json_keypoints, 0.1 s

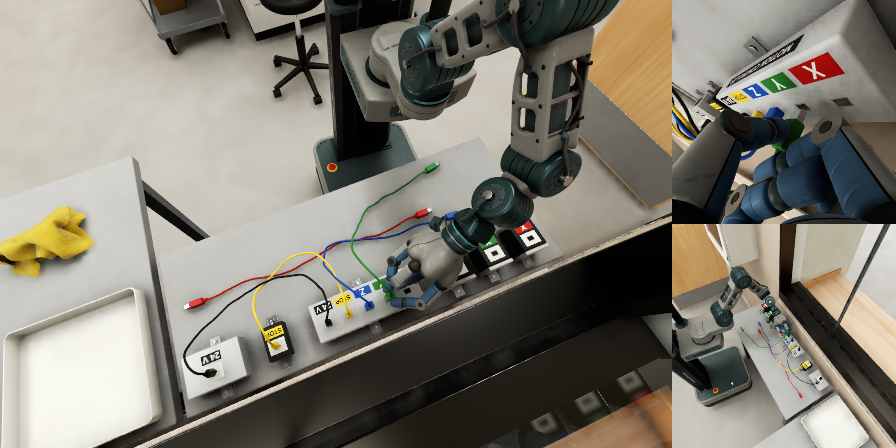R 606 -198 82, 22 -69 -69, 97 22 9, 8, tips 0 -7 157, -17 0 122, 0 20 159, 23 0 93. Base. Camera 692 -316 717, -38 7 -92, 27 96 -4
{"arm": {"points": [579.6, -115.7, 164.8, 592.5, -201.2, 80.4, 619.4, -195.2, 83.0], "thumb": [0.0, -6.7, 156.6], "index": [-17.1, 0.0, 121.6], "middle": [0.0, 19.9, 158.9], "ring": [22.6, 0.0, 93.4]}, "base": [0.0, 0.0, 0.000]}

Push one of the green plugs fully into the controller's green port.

{"arm": {"points": [579.5, -115.8, 160.1, 596.2, -200.5, 76.1, 615.6, -196.1, 78.0], "thumb": [0.0, 10.4, 146.2], "index": [-24.2, 0.0, 106.7], "middle": [0.0, -4.9, 145.4], "ring": [23.5, 0.0, 98.1]}}
